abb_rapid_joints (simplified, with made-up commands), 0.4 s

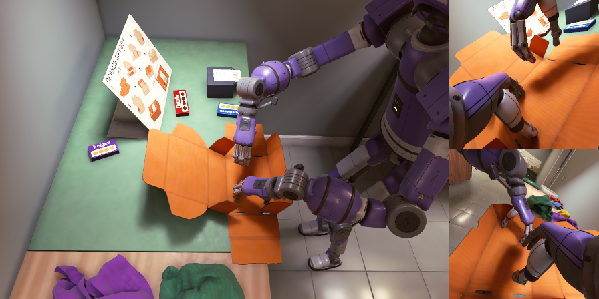R joints 63 18 -46 80 65 -69 -31, 510 16 884, -7 7 -99, 35 94 4, 60, tips 15 9 124, 21 84 125, 4 84 125, -13 86 122. L joints 41 32 -30 93 46 -58 -4, 505 142 818, -4 -11 -99, -86 51 -2, 76, tips 15 -1 124, 21 -93 126, 4 -91 125, -12 -94 122. Torso joints 478. Base. Camera 729 719 1773, -13 -63 -77, -99 12 6
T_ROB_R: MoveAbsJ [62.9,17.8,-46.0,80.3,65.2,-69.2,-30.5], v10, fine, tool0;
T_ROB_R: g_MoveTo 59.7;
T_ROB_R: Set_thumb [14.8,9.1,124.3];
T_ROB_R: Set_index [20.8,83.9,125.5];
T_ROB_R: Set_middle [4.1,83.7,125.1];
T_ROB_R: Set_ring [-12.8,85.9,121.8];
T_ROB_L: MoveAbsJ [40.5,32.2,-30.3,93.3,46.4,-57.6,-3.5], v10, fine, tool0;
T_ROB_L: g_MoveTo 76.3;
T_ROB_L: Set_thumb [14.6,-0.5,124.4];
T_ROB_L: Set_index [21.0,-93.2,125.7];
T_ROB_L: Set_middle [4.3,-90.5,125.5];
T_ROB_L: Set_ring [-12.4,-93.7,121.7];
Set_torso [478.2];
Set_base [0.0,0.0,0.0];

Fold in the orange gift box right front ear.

T_ROB_R: MoveAbsJ [55.0,24.9,-42.4,101.6,51.1,-67.5,-4.4], v300, fine, tool0;
T_ROB_R: g_MoveTo 39.2;
T_ROB_R: Set_thumb [14.7,17.6,124.4];
T_ROB_R: Set_index [20.7,71.6,125.5];
T_ROB_R: Set_middle [4.1,72.3,125.2];
T_ROB_R: Set_ring [-12.8,72.8,121.9];
T_ROB_L: MoveAbsJ [41.3,31.5,-31.0,91.0,46.7,-58.6,-3.9], v30, fine, tool0;
T_ROB_L: g_MoveTo 83.0;
T_ROB_L: Set_thumb [14.6,0.1,124.4];
T_ROB_L: Set_index [21.0,-93.4,125.6];
T_ROB_L: Set_middle [3.3,-103.6,126.5];
T_ROB_L: Set_ring [-12.3,-94.1,121.6];
Set_base [0.1,-0.1,0.0];
